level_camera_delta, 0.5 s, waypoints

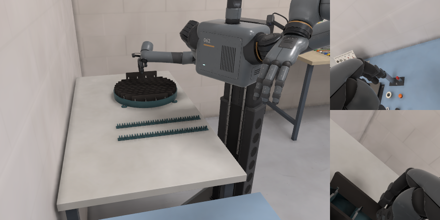R -163 622 1879, -3 100 5, -27 -6 96, 0, tips 18 41 123, 24 55 124, 6 55 124, -14 42 57. L 269 271 672, 0 100 -1, 66 1 75, 96, tips 17 13 122, 29 -106 123, 6 -107 125, -18 -107 121. Base. Camera 725, 0 44 90, 100 0 0

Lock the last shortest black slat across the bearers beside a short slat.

R500510500499500499500t503525488i499484493m500488494r500499500 L502500499 B500500500
